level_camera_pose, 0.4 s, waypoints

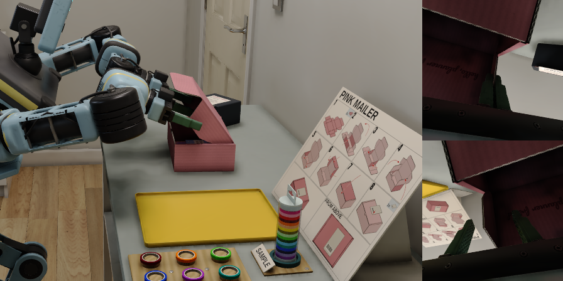R -14 464 1481, 94 34 6, -5 -4 100, 68. L -44 466 1685, 92 35 17, -20 5 98, 2. Base. Camera 599, 2 33 94, 100 -5 0
R496616620594534506495496600068 L489616671592535517480505598002 B500500500

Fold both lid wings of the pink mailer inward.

R494615620593534515485497599075 L489616671592535518480504598000
